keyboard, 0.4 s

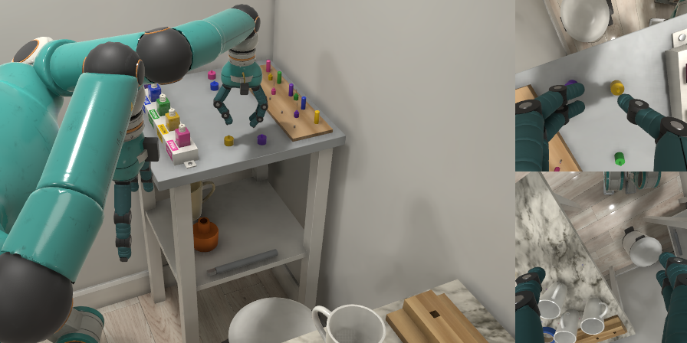R -170 606 692, 0 100 0, 0 0 100, 126, tips 0 -75 146, 12 74 147, -12 74 147. L -23 770 1219, -1 100 -1, -100 -1 -5, 37, tips 0 28 145, 12 -27 146, -12 -27 146. Base. Camera 847, 1 60 80, 100 -2 0

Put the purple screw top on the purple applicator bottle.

L> d42 f28 w13 e12
